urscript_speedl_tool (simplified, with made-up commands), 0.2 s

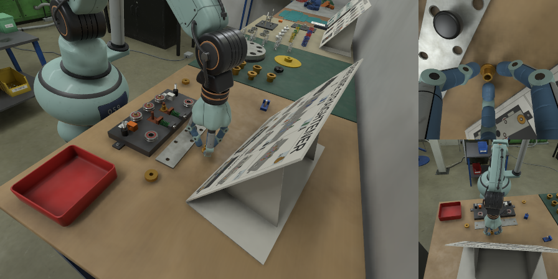R 41 402 402, 0 100 0, 89 0 -45, 26, tips 0 -21 146, 18 10 147, -18 11 147. Base. Camera 423, 8 68 73, 99 -12 0

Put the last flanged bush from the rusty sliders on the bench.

speedl(in_tool([0.000, 0.000, -0.024, 0.00, 0.00, 0.00]), a=5)
rq_move(208)
set_thumb([0.000, 0.000, 0.000])
set_index([0.000, 0.000, 0.000])
set_middle([0.000, 0.000, 0.000])
set_base([0.000, 0.000, 0.00])
